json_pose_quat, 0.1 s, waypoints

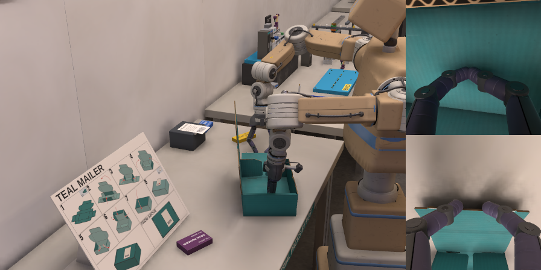R 389 -273 831, -2 22 -97, -100 -9 0, 24, tips 0 -21 147, 0 19 146. L 352 38 816, 11 -17 -98, -8 98 -18, 0, tips 0 0 143, 0 -9 145. Base. Camera 353 1469 1662, 14 -91 -40, -99 -14 -3
{"right": {"position": [0.389, -0.273, 0.831], "rotation": [0.077, -0.732, 0.672, 0.082], "gripper": 0.024, "thumb": [0.000, -0.021, 0.147], "index": [0.000, 0.019, 0.146]}, "left": {"position": [0.352, 0.038, 0.816], "rotation": [0.052, -0.044, 0.994, -0.090], "gripper": 0.000, "thumb": [0.000, 0.000, 0.143], "index": [0.000, -0.009, 0.145]}, "base": [0.000, 0.000, 0.000]}

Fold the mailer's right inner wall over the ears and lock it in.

{"right": {"position": [0.387, -0.252, 0.883], "rotation": [0.157, -0.712, 0.662, 0.173], "gripper": 0.010, "thumb": [0.000, -0.012, 0.144], "index": [0.000, 0.009, 0.143]}, "left": {"position": [0.353, 0.041, 0.806], "rotation": [0.054, -0.050, 0.994, -0.084], "thumb": [0.000, -0.017, 0.132], "index": [0.000, 0.025, 0.124]}, "base": [0.000, 0.000, -0.001]}
